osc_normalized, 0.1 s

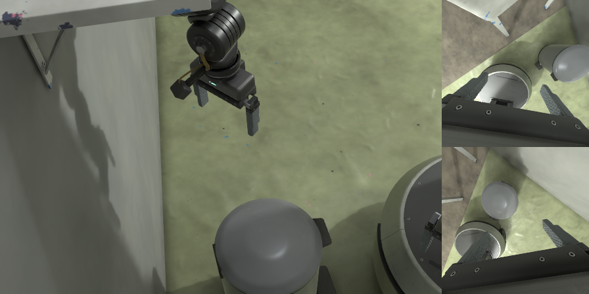R 390 -496 742, 0 0 -100, 0 -100 0, 110. L 386 -23 694, 0 0 -100, 0 -100 0, 110. Camera 875 -9 1586, -40 -43 -81, -63 77 -9

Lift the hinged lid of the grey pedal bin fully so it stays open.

[-0.001, -0.001, -0.053, 0.000, 0.000, 0.000, -1.00, -0.002, 0.002, -0.053, 0.000, 0.000, 0.000, -1.00]
